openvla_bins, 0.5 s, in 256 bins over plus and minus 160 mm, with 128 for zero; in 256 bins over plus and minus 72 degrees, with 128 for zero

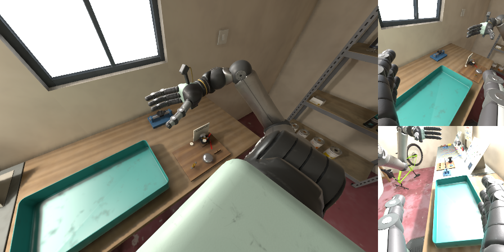R -85 -45 395, -80 54 -26, -57 -53 63, 118, tips 0 -68 149, 23 68 149, 0 68 149, -23 68 149. L -444 155 144, 33 -57 75, 94 20 -26, 126, tips 0 76 145, 23 -74 147, 0 -74 147, -23 -74 147. Base. Head -42 47. Camera 630, 0 -68 -73

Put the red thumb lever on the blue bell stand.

128 128 128 128 128 128 0 128 189 110 128 98 129 128 98 129 128 98 129 128 128 128 128 128 128 255 128 128 128 128 128 128 128 128 128 128 128 128 128 128 128 128 128
